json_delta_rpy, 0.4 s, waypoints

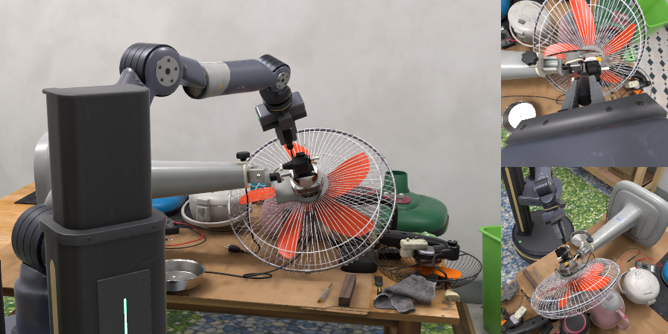R 243 -669 365, 38 -53 -76, -47 -82 34, 21. Camera -1120 415 683, 79 -57 -22, -58 -82 1

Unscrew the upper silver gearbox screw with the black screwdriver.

{"arm": {"position": {"x": 5.8, "y": -4.2, "z": -16.3}, "rotation": {"roll": -2.6, "pitch": 5.1, "yaw": 6.7}, "grip": 0.00}}
